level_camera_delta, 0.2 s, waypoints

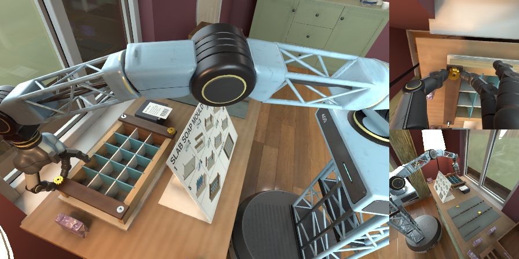R -388 609 357, 0 100 0, 33 0 94, 23, tips 0 -25 175, 30 96 176, 0 22 178, -30 95 177. Base. Camera 726, 4 72 70, 100 -6 0

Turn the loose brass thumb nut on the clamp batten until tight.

R501500499500545500485t500510497m500483493r500500500 B500500500
